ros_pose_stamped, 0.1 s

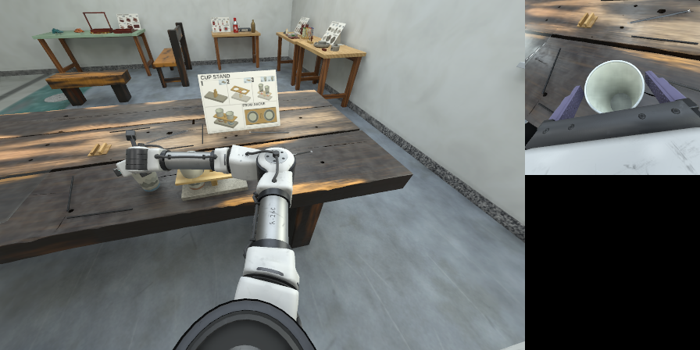R 865 311 115, 70 43 -57, 52 -85 0, 110. Base. Camera 251 -17 562, 71 -15 -68, -21 -98 0
pose: {position: {x: 0.8653, y: 0.3112, z: 0.1153}, orientation: {x: -0.853, y: -0.240, z: -0.447, w: 0.124}}
gripper: {position: 0.1100}
base: {forward: 0.0000, left: 0.0000, turn_left: 0.000}

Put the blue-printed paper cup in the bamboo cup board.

pose: {position: {x: 0.8709, y: 0.3153, z: 0.1100}, orientation: {x: -0.853, y: -0.239, z: -0.448, w: 0.125}}
base: {forward: 0.0001, left: 0.0001, turn_left: 0.000}
